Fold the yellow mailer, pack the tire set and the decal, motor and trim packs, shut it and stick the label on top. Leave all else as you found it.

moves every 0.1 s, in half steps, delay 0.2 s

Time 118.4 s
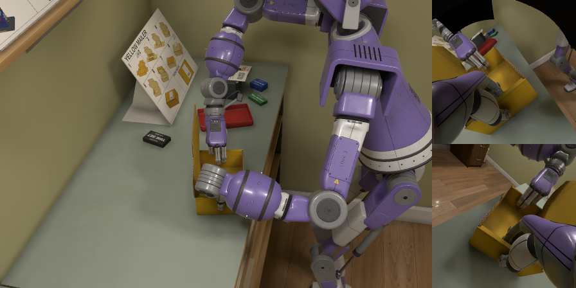C538 R493766575499600507499507400008t515542623i523565623m506564622r490543556e520668642 L492767519496600501489501401008t516456623i524433625m507434624r490457556e557732478

Rt500477501i501514502m500513502r500499505 Lt499523500i500488501m500488501
R500502500500502500500t500473501i501520502m500518502r500499505 Lt499527501i500484501m500484502r500502508
Rt500475501i501521501m500520502r500499505 Lt499522500i500486500m500486501
Rt500480500i500520500m500520501r500499505 Lt500512501i500493500m499493501r500503508
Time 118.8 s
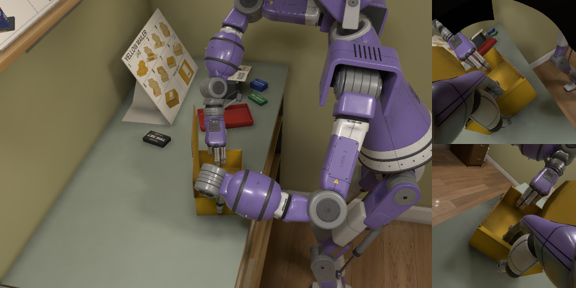C538 R492766575499600507498507400033t515527624i523576625m506575624r490542559e520668642 L492767519496600501489501401032t516470624i524423625m507424624r490458557e557731478

Rt500482500i500518499m500519500r500498504 L500504500t500505500i500499500m499499500r500501508
Rt500487500m500512500r500499504 Li500502500m500502500r500500508
Ri500504500m500504500 Li500504500m500504500
Ri500498501m500498500r500500503 Li500504500
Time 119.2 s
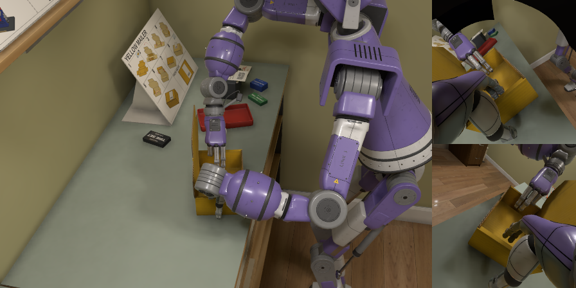C538 R492766575499600507498507400081t515503625i524600625m506597625r490541564e520667642 L492766519495600501489501401058t515487624i524413625m506415626r490461565e557731478

Ri500496501m500496500r500500503 Li500504500r500499504
Ri500496500 Li500502500
R502500501i500497500 L501502503
R502470501501498498500e505486512 L501468503r500499503
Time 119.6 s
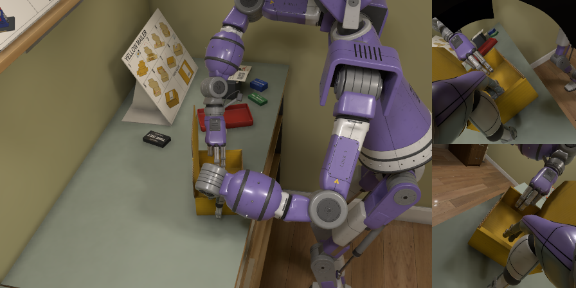C538 R492766575499600507498507400089t515496625i524601626m506599625r490540566e520667642 L491766519495600501490501401054t515487624i524418625m506418626r490461568e557731478

R503434502i500499500e512468528 L504432500498500496500
R507416520503498499500r500500499e521452540 L519416483498494496500r500499497e500464465
R516428544 L537428464499486495500r500500495e530456445
R519450574501500498500 L557450438500474496500e571464442
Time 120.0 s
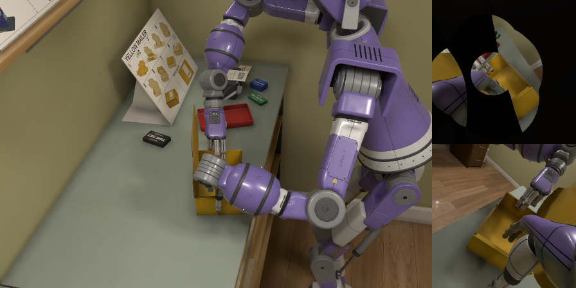C538 R493759575499600507498507400088t515496625i524599626m506599625r490540568e522664645 L492759519496600501490500401054t515487624i524419625m506419626r490460571e555730477

R520474597r500500499 L572474420502468497500e603484458
R500482607 L580484410501464498500e616498480
R475486599 L581486409499462497500e615506498
R436492567 L581486409500464496500e612492498
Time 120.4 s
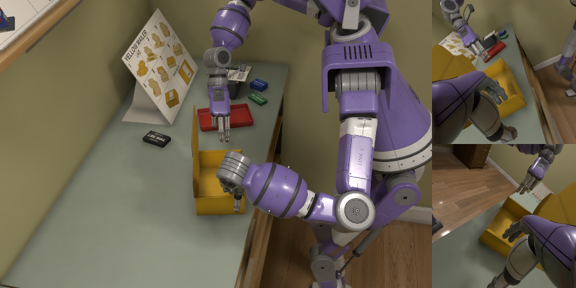C538 R496748589500600508499508400088t515496625i524598626m506599625r490540567e529656659 L503748507498600500506500400054t515487624i524419625m506419626r490460566e568723466

R402496537 L577486413500466496500e603486502
R387500515 L547492444499478497500e561490503
R383502506502504501500 L519500476
R383502506500512507500
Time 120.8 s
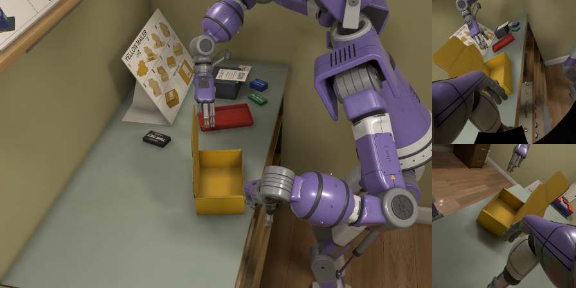C538 R482745605500600508499508400088t515496625i524598626m506599625r490540566e533661666 L521744487499600501534501406054t515487624i524419625m506419626r490460566e591722465

R384502509501520514500
R392502514500534523500
R399504518501546533500
R412514520502552536500
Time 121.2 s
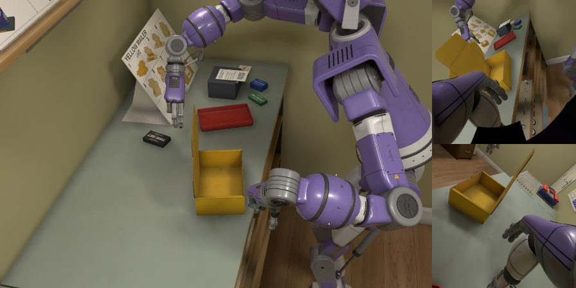C538 R457745607495600508488508401088t515496625i524598626m506599625r490540566e524670654 L521744485500600500535500406054t515487624i524419625m506419626r490460566e594722466

R422528519500552535500
R451554513499536525500
R475572506501518514500
R493556500500506507500
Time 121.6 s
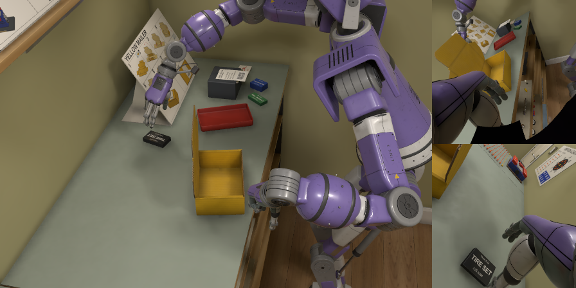C538 R440749612477596514454502411088t515496625i524598626m506599625r490540566e523672651 L521744485500600500535500406054t515487624i524419625m506419626r490460566e594722466

hold
hold
hold
hold
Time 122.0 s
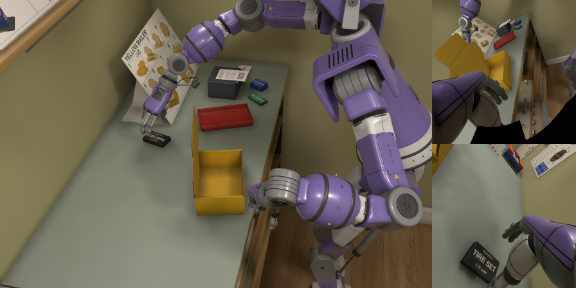C538 R438758612474595515449500414088t515496625i524598626m506599625r490540566e522678649 L521744485500600500535500406054t515487624i524419625m506419626r490460566e594722466

hold
R502500501
R502500504
hold
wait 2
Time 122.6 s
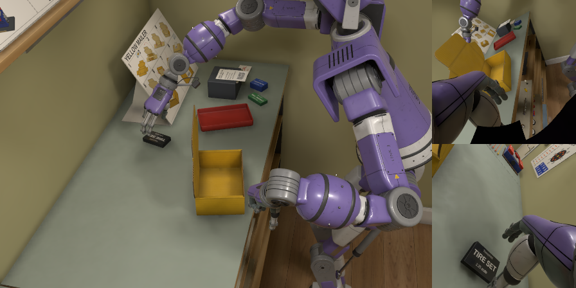C538 R438758612473595515449500414088t515496625i524598626m506599625r490540566e523678649 L521744485500600500535500406054t515487624i524419625m506419626r490460566e594722466

R499534502t500505500i500495500m500495500
R500564504500498500500t500510500i500489500m500489500
R501572503t500511500i500489500m500488500
R499554502t500510500i500489500m500488500
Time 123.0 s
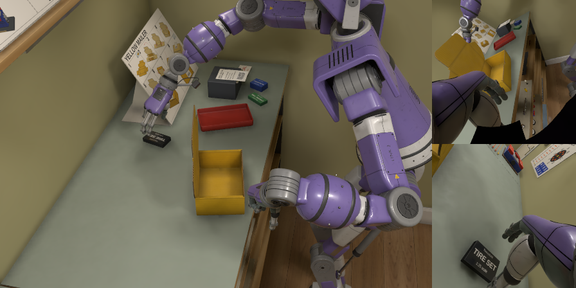C538 R438760613473595515449500414085t515497625i524597626m506597625r490540566e523680649 L521744485500600500535500406054t515487624i524419625m506419626r490460566e594722466

R500536500t500510500i500489500m500488500
R500518500t500510500i500489500m500488500
Rt500509500i500488500m500488500
Rt500505500i500488500m500489500
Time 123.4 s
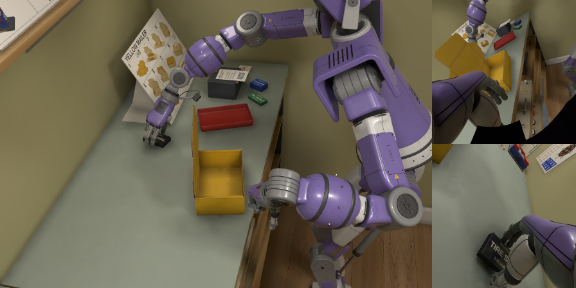C538 R438771613474595515450500413060t515509625i524583626m506584625r490540566e523691645 L521744485500600500535500406054t515487624i524419625m506419626r490460566e594722466

Rt500500499i500498499m500498499
Rt500507499m500498498r500500499
Rt501514498i500498499m500496498r500500497
Rt501516498i500495499m500493498
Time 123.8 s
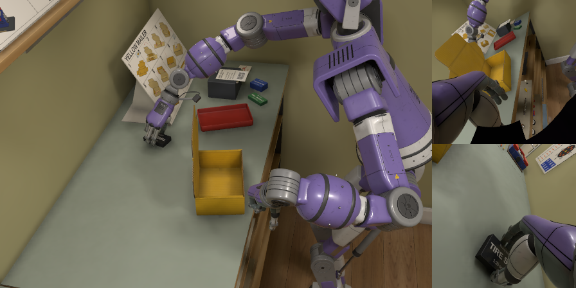C538 R438772613473595514450499413047t515512625i524575626m506574626r490540566e523691645 L521744485500600500535500406054t515487624i524419625m506419626r490460566e594722466

R501506503t501513498i500494499r500500497 L500500500
Rt501514498i500491499m499490497r500500497
Rr500500497
Rt500514498r500500497
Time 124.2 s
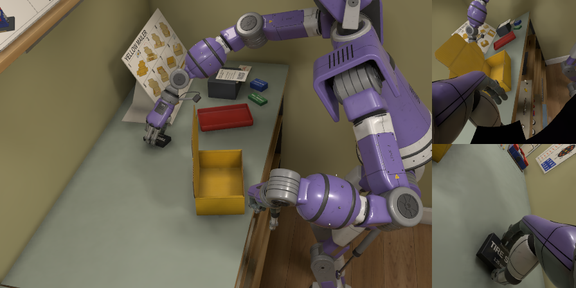C538 R438772613473595514450499413045t515516624i524577625m507575625r490540562e523692645 L522744485500600500535500406054t515487624i524419625m506419626r490460566e594722466

hold
R502502504i499492499r500501497
R502484504
R501458503
R497428501i500493499m500491498r500501499
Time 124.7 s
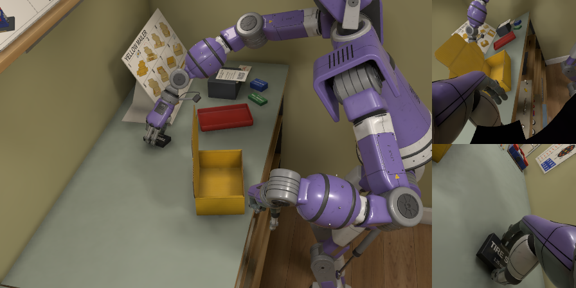C538 R438772613473595514450499413045t515516624i524576625m506575625r490540559e523691645 L522744485500600500535500406054t515487624i524419625m506419626r490460566e594722466

R500416500
R500410500
R500414500r500501499
R500446500
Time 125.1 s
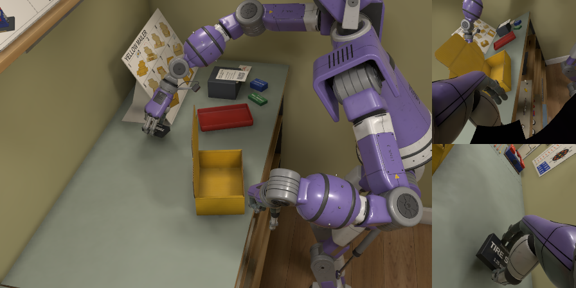C538 R438760613473595515450499413045t515515624i524575625m506575625r490542557e523680649 L522744485500600500535500406054t515487624i524419625m506419626r490460566e594722466

R502480501
hold
hold
R547500511500484500500
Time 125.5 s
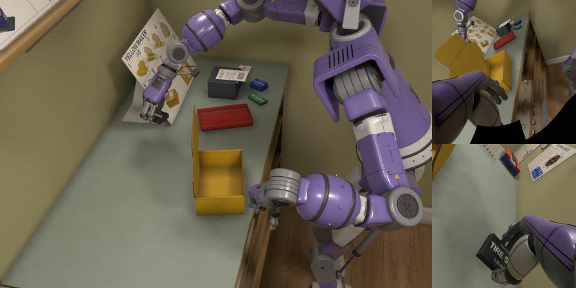C538 R438748613473595515450500413045t515515624i524575625m506575625r490543556e523671651 L522744485500600500535500406054t515487624i524419625m506419626r490460566e594722466

R595500521500470500500
R618498527500462500500
R619498526500462500500
R619500523500462500500
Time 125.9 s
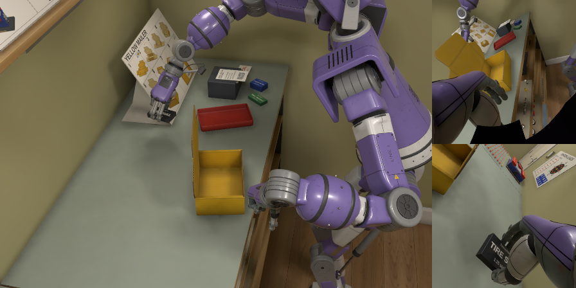C538 R447748615472595512459500409045t515515624i524575625m506575625r490543556e528668660 L521744485500600500535500406054t515487624i524419625m506419626r490460566e594722466

R616500515499462497500
R608500486499468497500
R595500452501474498500
R569500418501484498500
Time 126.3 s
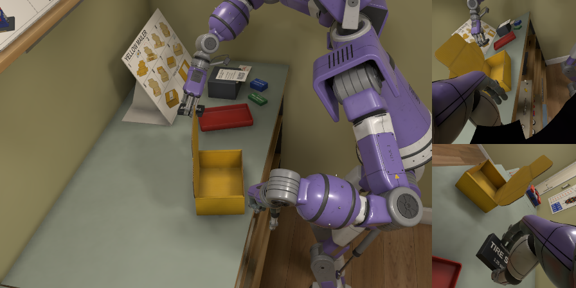C538 R469748619469595506482500402045t515515624i524575625m506575625r490543556e541666677 L521744485500600500535500406054t515487624i524419625m506419626r490460566e594722466

R544500396499492497500
R533500385
R528500384
R526498383
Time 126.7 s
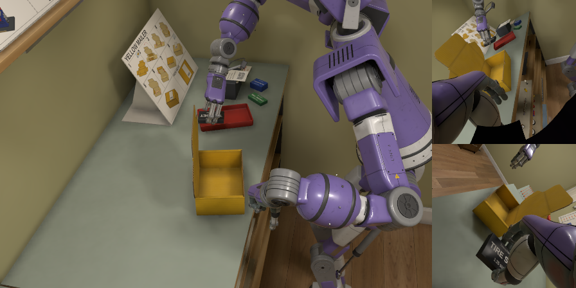C538 R486748607469595501498500400045t515515624i524575625m506575625r490543556e539658673 L522744485500600500535500406054t515487624i524419625m506419626r490460566e594722466

R527500386
R527500386
R526504388
R519518395
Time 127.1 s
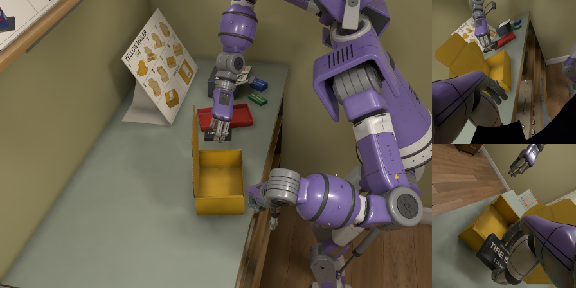C538 R492748579470595501498500400045t515515624i524575625m506575625r490543556e527645645 L522744485500600500535500406054t515487624i524419625m506419626r490460566e594722466

R514538413e486526406
R503562446e477556452
R494578478e472582493
R489580498e474586508
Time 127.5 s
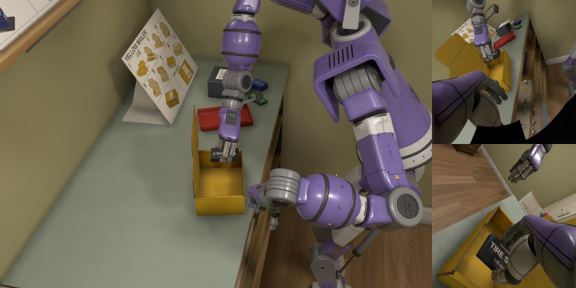C538 R496752558470595501498500400045t515515624i524575625m506575625r490543556e524644620 L522744485500600500535500406054t515487624i524419625m506419626r490460566e594722466

R492570502e481576512
R495548501e489554510
R500534500e494538506
R498514499e498516503
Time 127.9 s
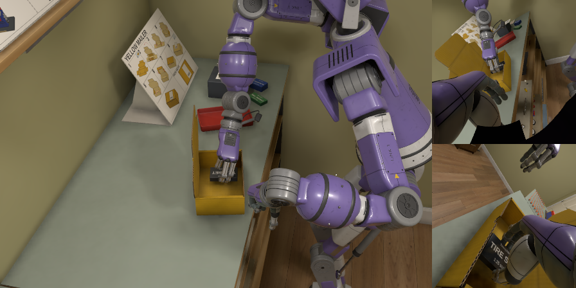C538 R495767555470595501498500400045t515515624i524575625m506575625r490543556e519660619 L521744485500600500535500406054t515487624i524419625m506419626r490460566e594722466

hold
hold
R500502500
Rt499511499i499496500m500493499
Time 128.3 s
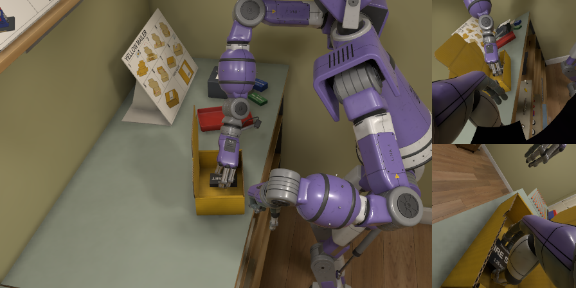C538 R494772555469595500498500400045t515515624i524575625m506574625r490543556e518665620 L522744485500600500535500406054t515487624i524419625m506419626r490460566e595722466

Rt500504500i500499500m500498500
Rt501500500i500501500m500501500
Rt501499500i500502500m500502500
Rt500499500i500503500m500502500
Rt500498500i500504500m500502500
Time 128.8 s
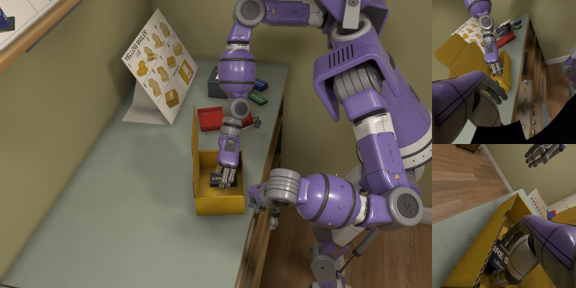C538 R495772555469595500498500400046t514514625i523575625m506575626r490543556e518665620 L522744485500600500535500406054t515487624i524419625m506419626r490460566e594722466

R500502500t500495500i500507501m500507500r500499502
Rt500491500i501515501m500512500r500499505
Rt500487500i501521500m500516500r500499505
Rt500485499i501529497m500517499r500499506
Rt501484498i500526495m500517499r500499505
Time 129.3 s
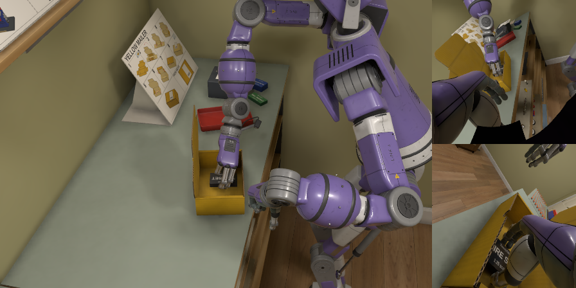C538 R494771555469595500498500400059t515508625i523580625m506583626r490542558e518665620 L522744485500600500535500406054t515487624i524419625m506419626r490460566e594722466

Ri500513497m500512500r500499504
Ri500501500
Rt500499500i500495502m500502500r500500501
Ri500495502
